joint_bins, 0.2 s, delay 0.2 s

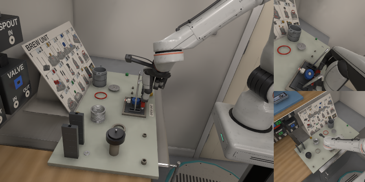R joints -21 10 121 -63 75 111, 521 27 913, 8 0 -100, 8 -100 0, 5, tips 24 46 155, 26 81 157, 9 64 90, -14 60 80, -31 59 72. Torso joints 478. Base. Camera 497 716 1342, 7 -86 -51, -98 -15 12

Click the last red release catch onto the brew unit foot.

128 128 128 128 128 128 20 128 125 128 128 132 128 128 127 130 128 127 130 128 128 128 128 128 128 128
